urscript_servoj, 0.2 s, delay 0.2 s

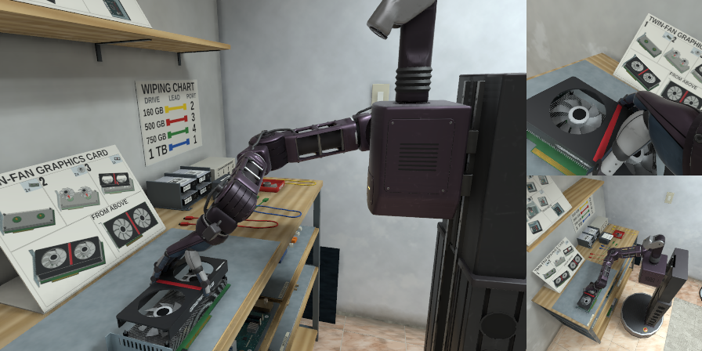R joints 81 -11 -99 83 41 -78 113, 476 233 65, 5 26 -96, 100 -9 3, 81, tips 14 -19 99, 18 93 102, 4 92 104, -11 93 100, -23 93 82. Torso joints 654. Base. Camera 176 749 442, 23 -93 -27, -97 -23 -3
servoj([1.4220, -0.1884, -1.7240, 1.4548, 0.7086, -1.3676, 1.9667])
rq_move(0)
set_thumb([0.014, -0.019, 0.099])
set_index([0.018, 0.093, 0.102])
set_middle([0.004, 0.092, 0.104])
set_ring([-0.011, 0.093, 0.100])
set_little([-0.023, 0.093, 0.082])
set_torso([0.654])
set_base([0.000, 0.000, 0.0000])

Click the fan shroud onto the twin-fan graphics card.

servoj([1.4050, -0.1873, -1.7345, 1.4501, 0.6920, -1.3588, 1.9723])
set_thumb([0.010, -0.002, 0.104])
set_index([0.018, 0.078, 0.106])
set_middle([0.004, 0.084, 0.106])
set_ring([-0.011, 0.090, 0.101])
set_little([-0.023, 0.096, 0.080])
set_base([0.000, 0.000, 0.0001])
